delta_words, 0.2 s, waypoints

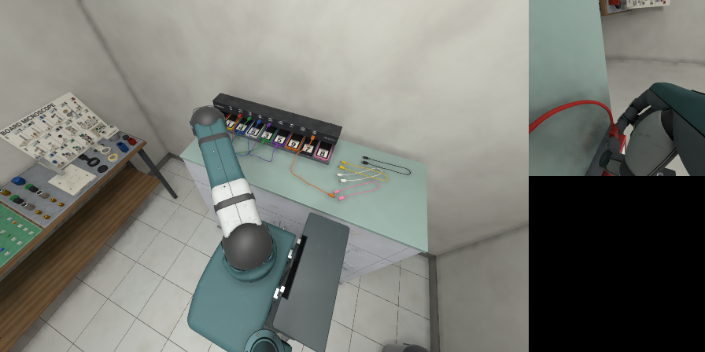R -299 761 871, 31 70 65, -90 0 43, 2, tips 19 34 107, 18 57 108, 7 46 62. Base. Head -66 55. Camera 784, 0 82 57, 100 0 0

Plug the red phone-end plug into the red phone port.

R down 2 away 2 tipaway 0 close 2t500510494i502491495m500500499 B500500500
